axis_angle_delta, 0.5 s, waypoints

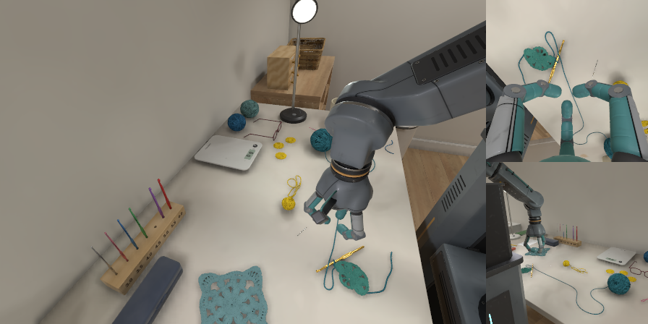R 29 -376 101, -2 4 -100, -77 -63 -1, 20, tips 0 -18 133, 16 9 132, -16 9 132. Camera 357 -421 512, -70 -34 -63, -38 92 -7

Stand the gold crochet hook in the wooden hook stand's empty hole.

position: 2.1 0.9 -6.3; rotation: -0.23 -0.17 0.96 8.5; thumb: 0.0 0.0 0.0; index: 0.0 0.0 0.0; middle: 0.0 0.0 0.0
